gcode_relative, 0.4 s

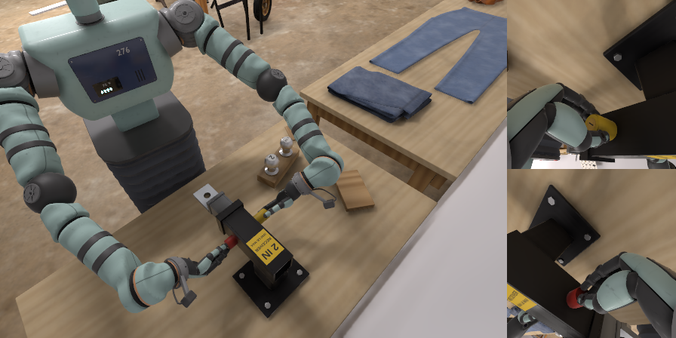R 562 10 129, -14 99 0, -8 -1 -100, 5, tips 12 30 104, 18 48 105, 3 48 105. L 542 147 128, 8 -100 -1, 50 3 86, 21, tips 13 -21 105, 17 -54 105, 4 -55 105. Base. Camera 844 -59 765, -55 33 -77, 56 83 -4

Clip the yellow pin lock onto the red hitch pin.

T1 G91 G1 X-0.3 Y0.4 Z0.1 A0.0 B0.0 C0.0 S4.8
T2 G91 G1 X0.9 Y-3.2 Z-0.1 A0.0 B0.0 C0.0 S5.9
T2 M100 (thumb) -0.1 -2.1 -1.9
T2 M100 (index) 0.2 1.1 -1.0
